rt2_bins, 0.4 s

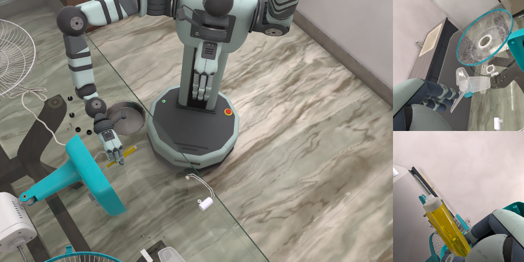R 585 -228 57, 51 34 -79, 64 45 62, 0, tips 13 33 103, 15 40 103, 5 39 52, -9 36 47. L 484 -18 423, 0 0 -100, -100 0 0, 81, tips 13 10 103, 18 -89 104, 3 -89 105, -11 -90 102. Camera 1059 -28 1133, -51 3 -86, -13 99 11

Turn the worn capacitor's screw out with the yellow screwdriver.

0 126 126 126 87 171 130 255 128 128 128 128 128 128 128 128 128 128 128 128 128 128 128 128 128 128 0 128 128 128 128 128 128 128 128 128 128 128 128
